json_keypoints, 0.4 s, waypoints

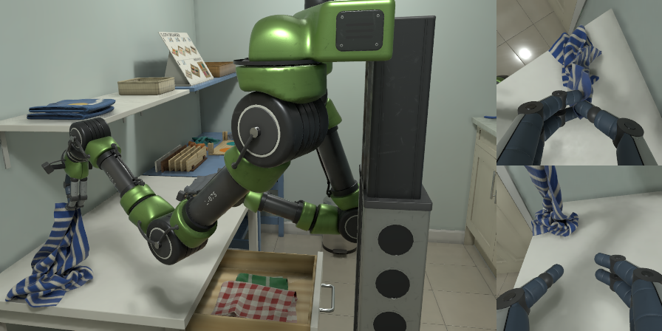R 464 -138 931, 85 -1 -53, -2 -100 0, 40, tips 0 -29 146, 12 28 147, -12 28 147. L 691 -73 1042, 25 0 -97, 76 -62 20, 0, tips 0 3 141, 12 -5 144, -12 -5 144. Base. Camera -9 901 1451, 20 -94 -28, -98 -20 -3
{"right": {"points": [362.7, -136.5, 994.8, 464.9, -108.0, 931.2, 463.9, -168.2, 931.2], "thumb": [0.0, -29.3, 145.7], "index": [11.5, 28.1, 146.8], "middle": [-11.5, 28.0, 146.7]}, "left": {"points": [660.6, -72.2, 1157.9, 698.5, -78.9, 1043.8, 683.3, -66.5, 1039.8], "thumb": [0.0, 3.0, 140.8], "index": [11.5, -4.8, 143.7], "middle": [-11.5, -5.1, 144.2]}, "base": [0.0, 0.0, 0.000]}

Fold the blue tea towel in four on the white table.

{"right": {"points": [362.4, -136.9, 994.8, 464.7, -108.3, 931.3, 463.7, -168.6, 931.2], "index": [11.5, 28.2, 146.8], "middle": [-11.5, 28.2, 146.6]}, "left": {"points": [660.2, -72.9, 1158.1, 698.2, -79.2, 1044.0, 683.0, -66.9, 1040.0], "thumb": [0.0, -11.7, 132.6], "index": [11.5, 8.0, 137.7], "middle": [-11.5, 7.9, 137.7]}, "base": [-30.9, -77.4, 0.003]}
